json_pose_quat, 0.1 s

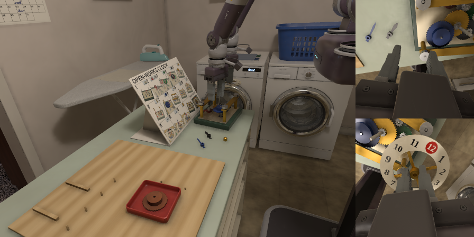R 479 -156 170, 0 -1 -100, 60 -80 1, 17. L 478 34 156, 1 0 -100, -33 -94 0, 50. Base. Camera 208 851 478, 44 -78 -44, -88 -46 -6
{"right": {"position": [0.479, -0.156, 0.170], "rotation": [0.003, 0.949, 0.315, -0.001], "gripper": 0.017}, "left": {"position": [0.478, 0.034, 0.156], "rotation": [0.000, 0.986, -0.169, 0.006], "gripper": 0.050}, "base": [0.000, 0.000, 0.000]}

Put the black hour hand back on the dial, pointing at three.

{"right": {"position": [0.488, -0.108, 0.169], "rotation": [-0.001, 0.949, 0.316, 0.002], "gripper": 0.000}, "left": {"position": [0.479, 0.073, 0.144], "rotation": [0.001, 0.969, -0.246, 0.006], "gripper": 0.043}}
